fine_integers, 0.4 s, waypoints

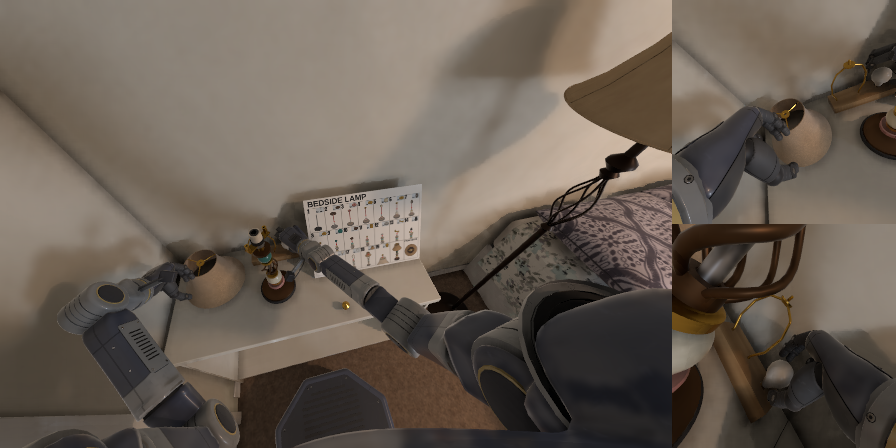R 630 53 73, 50 15 -85, 66 56 50, 56, tips 15 11 124, 24 82 125, 7 82 125, -10 40 66, -22 39 60. L 462 328 184, 4 -20 -98, -99 -17 0, 44, tips 15 -17 124, 24 -76 126, 6 -77 126, -10 -40 66, -21 -39 59. Base. Camera 108 -16 782, 62 -15 -77, -23 -97 0
62992,5270,7349,12036,24054,5282,5598,1498,1118,12431,2373,8215,12514,653,8218,12510,-974,4044,6579,-2167,3939,5980,46222,32798,18354,22959,-19289,2410,4423,1476,-1711,12387,2377,-7614,12550,608,-7654,12555,-1022,-3991,6628,-2123,-3946,5914,0,0,0

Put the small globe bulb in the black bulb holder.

62975,5242,7255,12035,24054,5279,4405,1504,1761,12434,2372,7502,12518,651,7503,12513,-980,4051,6517,-2131,3939,5903,46226,32794,18345,22958,-19288,2409,4449,1419,-1722,12390,2378,-7595,12548,606,-7648,12559,-1028,-3983,6629,-2094,-3958,5891,17,-14,-1
